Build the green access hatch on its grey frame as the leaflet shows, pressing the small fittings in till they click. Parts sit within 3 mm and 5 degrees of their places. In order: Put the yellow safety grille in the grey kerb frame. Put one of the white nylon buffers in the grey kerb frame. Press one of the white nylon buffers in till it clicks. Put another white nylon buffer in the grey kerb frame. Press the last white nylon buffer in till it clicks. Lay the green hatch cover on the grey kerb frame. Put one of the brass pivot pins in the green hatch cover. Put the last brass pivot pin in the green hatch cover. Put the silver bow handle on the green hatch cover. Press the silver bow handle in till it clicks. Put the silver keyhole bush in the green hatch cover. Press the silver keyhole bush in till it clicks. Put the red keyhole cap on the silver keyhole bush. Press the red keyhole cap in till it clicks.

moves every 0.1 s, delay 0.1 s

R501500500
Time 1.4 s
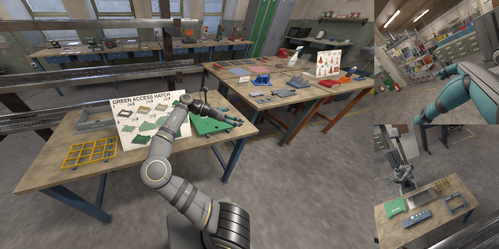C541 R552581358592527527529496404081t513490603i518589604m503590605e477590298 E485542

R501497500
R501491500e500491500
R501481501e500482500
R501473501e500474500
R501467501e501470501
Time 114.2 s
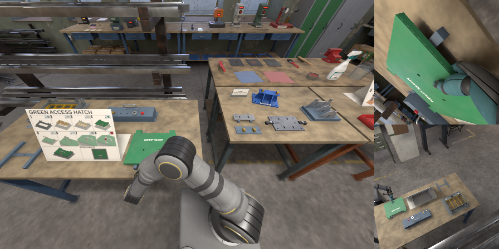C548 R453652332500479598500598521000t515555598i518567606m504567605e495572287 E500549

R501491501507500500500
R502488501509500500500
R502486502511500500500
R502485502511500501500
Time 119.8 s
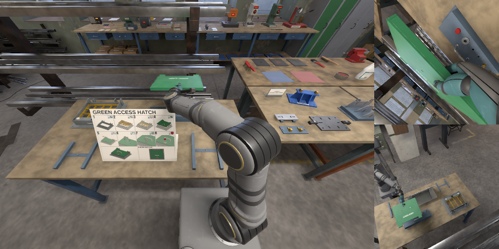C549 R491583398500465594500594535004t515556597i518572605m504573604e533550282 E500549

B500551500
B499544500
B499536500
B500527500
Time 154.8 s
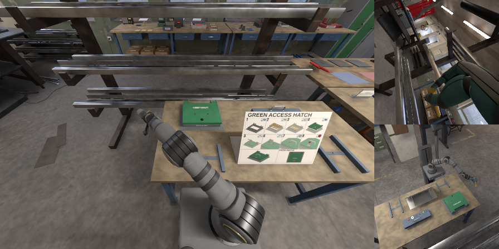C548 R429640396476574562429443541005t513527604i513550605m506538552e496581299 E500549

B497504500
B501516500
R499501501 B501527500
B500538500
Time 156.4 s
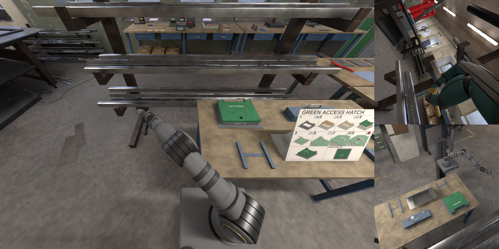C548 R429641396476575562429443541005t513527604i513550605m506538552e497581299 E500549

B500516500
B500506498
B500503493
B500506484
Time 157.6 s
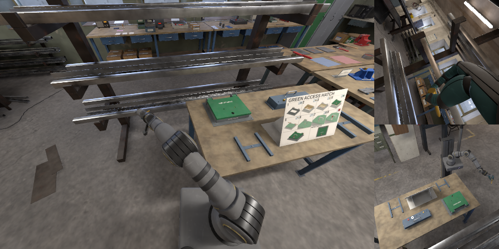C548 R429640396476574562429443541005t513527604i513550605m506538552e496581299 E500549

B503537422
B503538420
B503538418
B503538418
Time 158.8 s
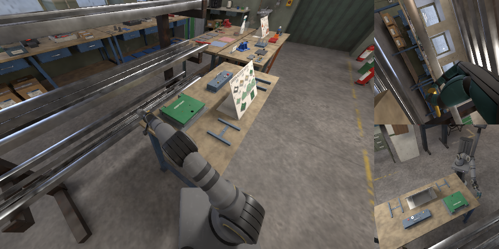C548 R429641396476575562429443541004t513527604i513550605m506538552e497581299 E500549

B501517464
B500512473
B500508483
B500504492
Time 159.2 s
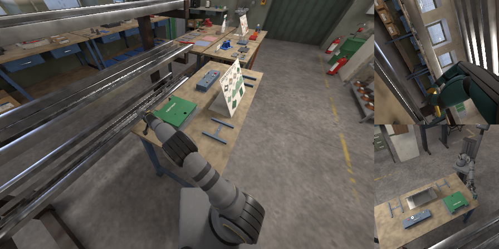C548 R429641396476575562429443541005t513527604i513550605m506538552e497581299 E500549

hold
hold
hold
hold
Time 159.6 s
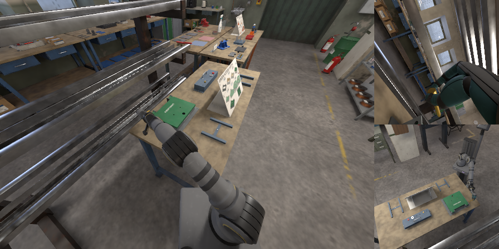C548 R429640396476574562429443541005t513527604i513550605m506538552e496581299 E500549

R499511497
R498523494
R496533491
R496534491
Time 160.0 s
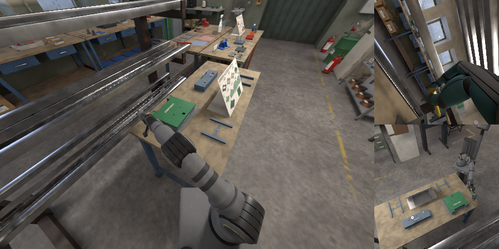C548 R428645395476575562429443541004t513527604i513550605m506538552e495583299 E500549

R497525493
hold
R500504499
hold
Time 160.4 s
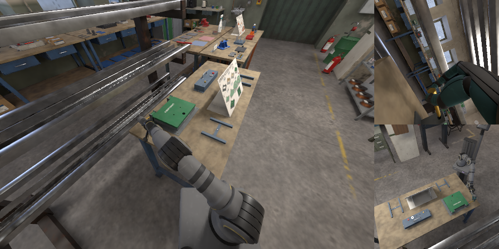C548 R427653393476574562429443541004t513527604i513550605m506538552e492588299 E500549

hold
Rt500513496
hold
hold
hold
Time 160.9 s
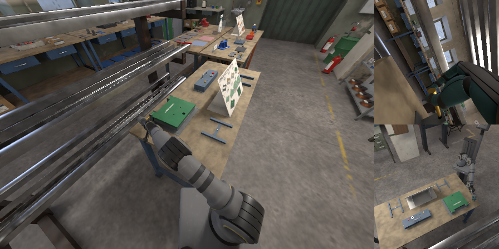C548 R427653393476575562429443541004t513527604i513550605m506538552e492588299 E500549

R502499500
hold
hold
R501499500
hold
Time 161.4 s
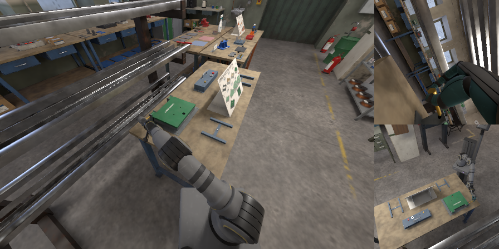C548 R427653393476575562429443541004t512527604i513550605m506538552e492588299 E500549

hold
R501500500502499499500
R501502501503499499500
R501505502505498498500
R501506502506498497500
R501506502506498497500
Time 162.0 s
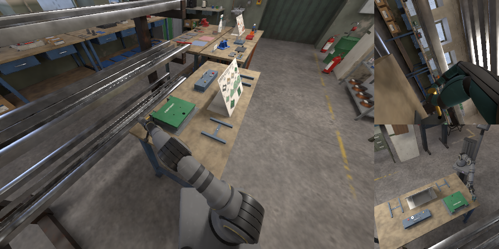C548 R427654393476573565427443538004t512527604i513550605m506538552e492589299 E500549

R501505502505498497500
hold
hold
hold
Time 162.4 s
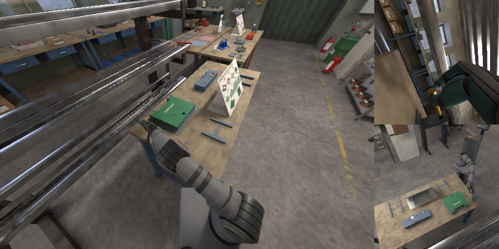C548 R427656394477570568425443533004t512527604i513550605m506538552e491591299 E500549

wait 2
R502499501
R503499502
R503499503
R503499503499501501500
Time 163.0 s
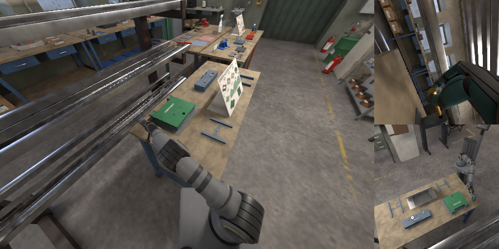C548 R428656394477570568425443533004t512527604i513550605m506538552e491591299 E500549

R503499503
R503499503
R503499503500500500500
R502500503
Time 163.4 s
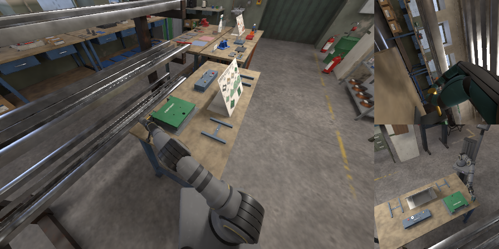C548 R428656395477570567425443534004t512527604i513550605m506538552e491591300 E500549

R502500503
hold
hold
hold
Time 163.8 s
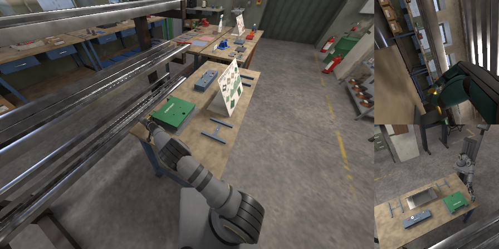C548 R429656396477570567425443534004t512527604i513550605m506538552e492592300 E500549

R502499502t502513496
R503499504
R505499507
R507499509
R508499511
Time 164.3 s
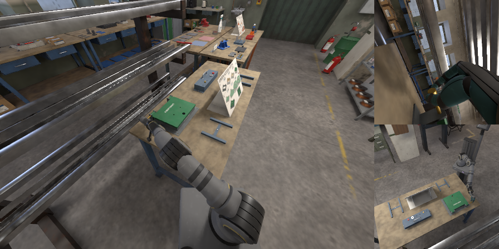C548 R430656397477570568425443534004t512527604i513550605m506538552e492592301 E500549

R507499511
R507499512
R507499511
R508499511
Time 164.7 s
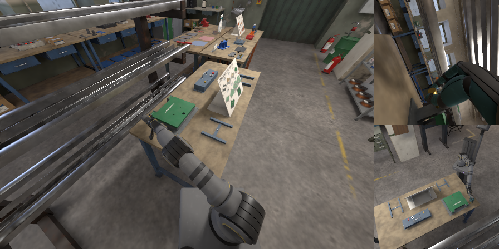C548 R432656401477570567425443534004t512527604i513550605m506538552e494594304 E500549

R508499511
R507499510
R506499510
R506500509
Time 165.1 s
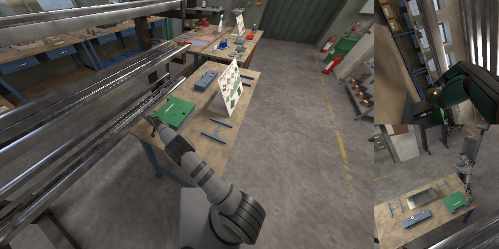C548 R434656405477570568425443534004t512527604i513550605m506538552e496595306 E500549

R505499508
R505499507
R504499505
R503499503
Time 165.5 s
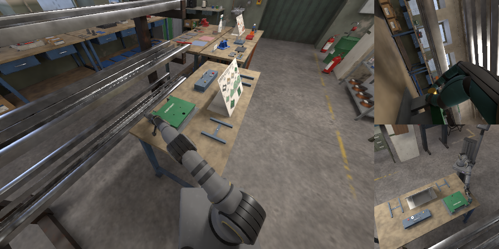C548 R435656407477570567425443534004t513527604i513550605m506538552e497596308 E500549

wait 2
Rt501510497i501491497
Rt500503499i500497499
Rt500499500i500501500
Rt500499500i500501500
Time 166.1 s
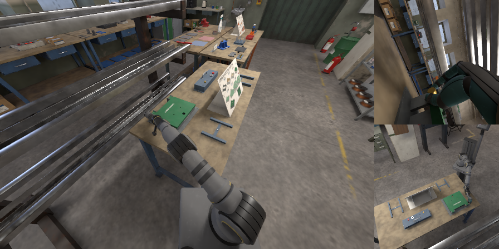C548 R435656408477570567425443534005t514527604i513550605m506538552e497597308 E500549

Rt499498500i500502500
Rt499497500i500502500
Rt498493500i500507500m500500501
Rt498491500i500507500m500500502
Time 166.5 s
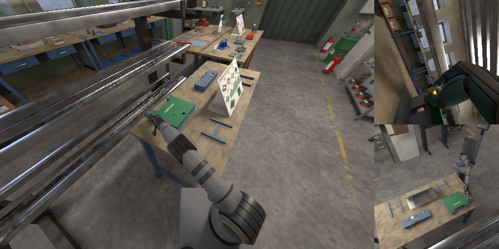C548 R435656408477570567425443534007t515525604i513553606m506538552e497597308 E500549

Rt497490500m500500505
Rt497491500m500500505
Rt496493500m500500505
R502496498t498498500m500500505
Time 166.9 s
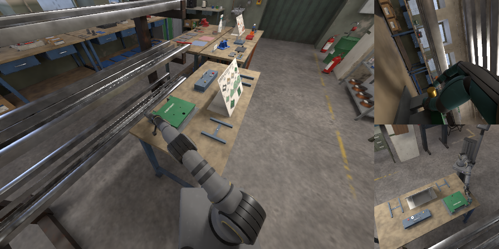C548 R436656408477570568425443534019t514517604i513559606m506537556e497597308 E500549

R502492495t498501500m500499504
R503487492m500499503
R504483489t498503500
R505482487t499503501
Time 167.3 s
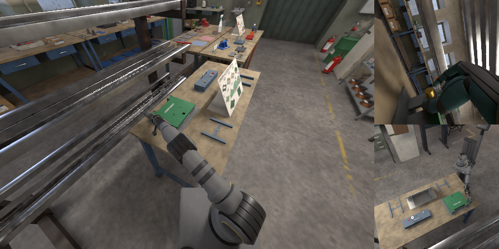C548 R436654406477570568425443534021t512515604i513560606m506537561e497594307 E500549

R505482487t500504500
R505484489t501503500
R504487491
R503491494
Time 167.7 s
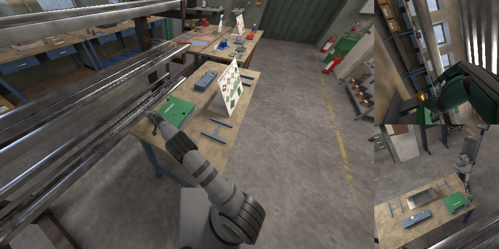C548 R437648402477570568425443534017t512518605i513560606m506536562e497587304 E500549

Rt501500500
hold
R501499500
hold
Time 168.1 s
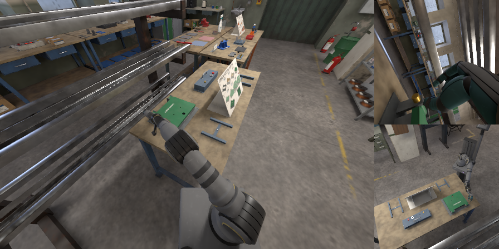C548 R438646401477570568425443534017t513519604i513560606m506536562e497584303 E500549

hold
R501488500
R501474500
R501457500
R501445500
R501437501e515470489
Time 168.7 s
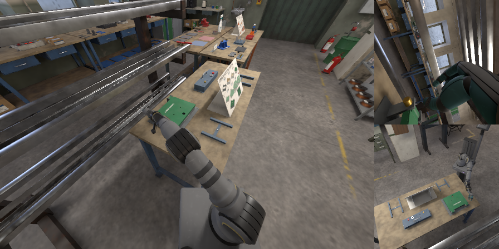C548 R438639401477570568425443534017t513519604i513560606m506536562e499580302 E500549

R502434500
R502433500
R501435500
R501443500
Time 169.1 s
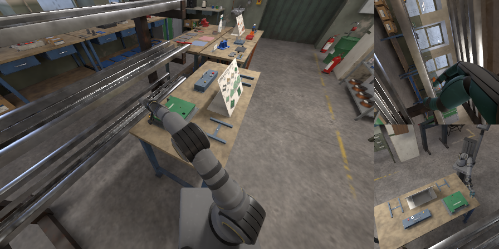C548 R438619401477570567425443534017t513519604i513560606m506536562e505570298 E500549

R501453500
R502469501
R502484501
hold
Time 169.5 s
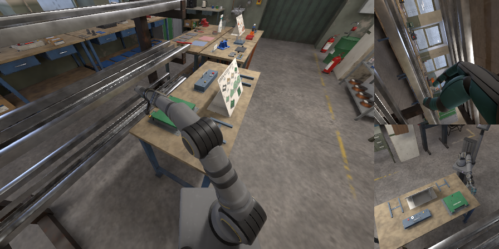C548 R438603401477570568425443534017t513519604i513560606m506536562e511565298 E500549

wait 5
R502500500
hold
hold
hold
hold
B500498504
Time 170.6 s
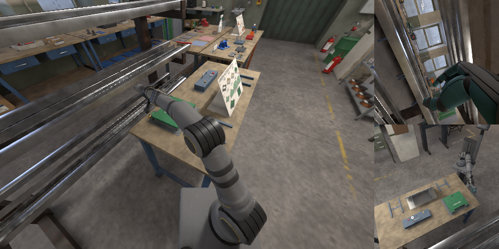C548 R438601401477570568425443534017t513519604i513560606m506536562e512565299 E500549

B500495512
B500490522
B500486531
B500482540
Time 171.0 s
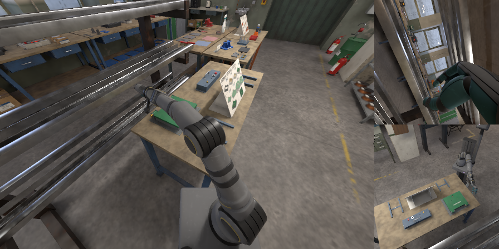C548 R438601401477570567425443534017t513519604i513560606m506536562e513565298 E500549

B500479548
B500476555
B501473561
B501470567
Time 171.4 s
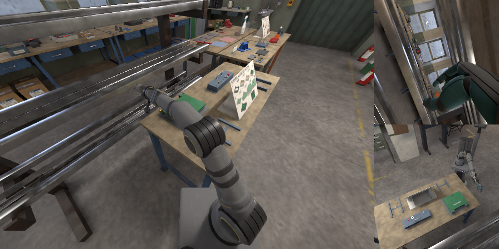C548 R438601401477570568425443534017t513519604i513560606m506536562e513565299 E500549

B501468573
B501466577
B502465579
B502464581
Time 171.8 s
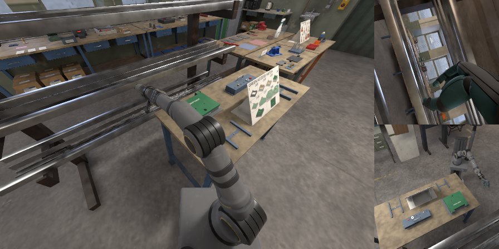C548 R438601401477570568425443534017t513519604i513560606m506536562e512565299 E500549

B502464582
B501464581
B501465580
B502466578
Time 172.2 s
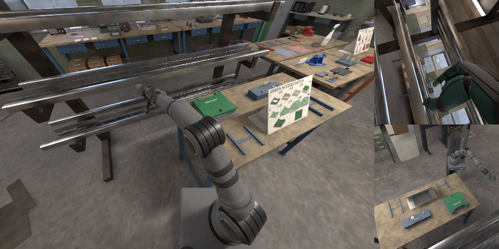C548 R438601401477570568425443534017t513519604i513560606m506536562e512565299 E500549

B502467574
B501469570
B500471565
B500474558
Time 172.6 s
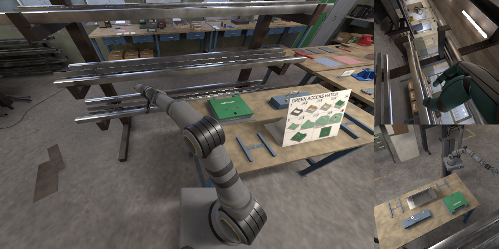C548 R438601401477570568425443534017t513519604i513560606m506536562e512565299 E500549

B501478551
B501481543
B500484535
B500488526
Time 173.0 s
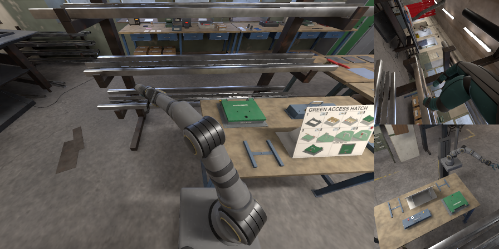C548 R438601401477570568425443534017t513519604i513560606m506536562e512565299 E500549

B500493517
B500497508
B500495502
B500487500
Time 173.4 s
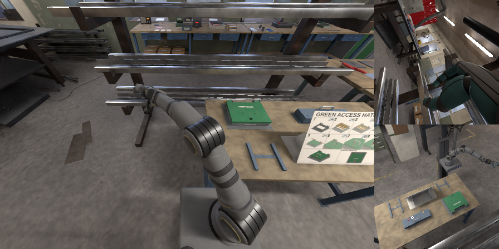C548 R438601401477570568425443534017t513519604i513560606m506536562e512565299 E500549

B500476499
B500465500
B500455500
B500447500
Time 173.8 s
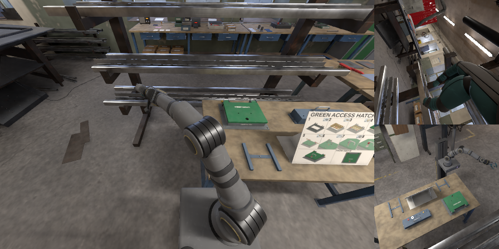C548 R439601401477570568425443534017t513519604i513560606m506536562e513565298 E500549

B500441500
B500436501
B500434501
B500434501
